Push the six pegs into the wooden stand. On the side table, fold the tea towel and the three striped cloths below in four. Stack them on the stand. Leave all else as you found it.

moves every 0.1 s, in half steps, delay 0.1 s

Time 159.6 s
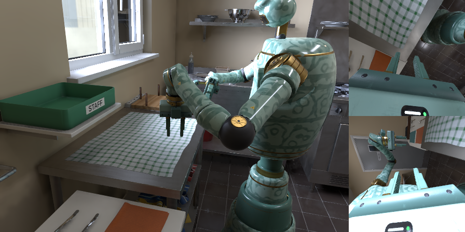C520 R543582546479523405473592529036e613570642 L503597463500600509600499502037e542566403

R524546548552456533500e482492502
R517546558550458531500e482492502
R509544566550460529500e477490501
R500540575550462526500e476490499
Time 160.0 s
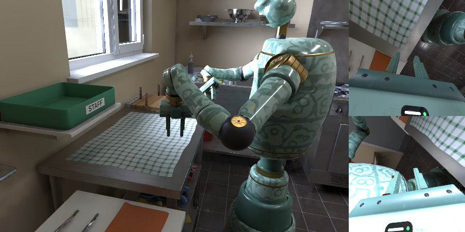C520 R548592557499555417440566545036e609569643 L503597463500600509600499502037e542566403

R495534581549464524500e480492500
R491528582546468522500e483492500
R488520585544472517500e486492500
R485514585543474516500e484492499
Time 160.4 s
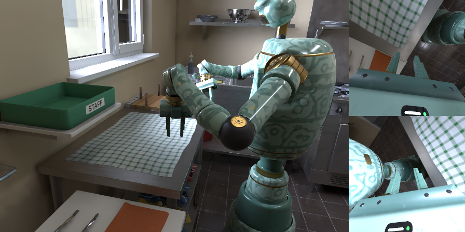C520 R547599575506581442419538545036e606567643 L503597463500600509600500502037e542566402

R483508581541476515500e484492499
R481502578540478513500e484492499
R480498575537480510500e486492500
R483494570533482509500e489494500
